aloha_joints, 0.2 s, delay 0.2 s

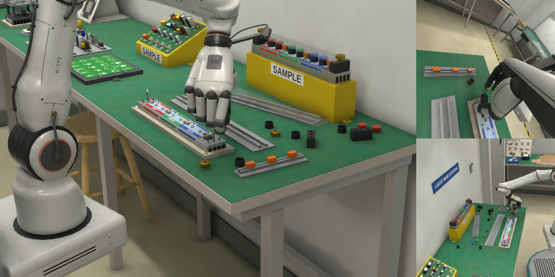R joints 8 9 104 -58 113 105, 460 -143 74, 6 5 -100, -83 -56 -8, 9, tips 24 44 154, 25 88 156, 9 62 105, -14 57 94, -30 55 85. Torso joints 334. Base. Camera -604 -1176 688, 64 66 -39, 71 -71 -3
[0.131, 0.154, 1.815, -1.012, 1.980, 1.827, 0.07, 0.024, 0.044, 0.154, 0.025, 0.088, 0.156, 0.009, 0.062, 0.105, -0.014, 0.057, 0.094, -0.030, 0.055, 0.085, 0.334, 0.000, 0.000, 0.000]

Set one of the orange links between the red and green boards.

[0.199, 0.069, 1.935, -1.024, 1.729, 1.668, 0.07, 0.024, 0.044, 0.154, 0.025, 0.088, 0.156, 0.009, 0.062, 0.105, -0.014, 0.057, 0.094, -0.030, 0.056, 0.084, 0.334, 0.000, 0.000, 0.000]
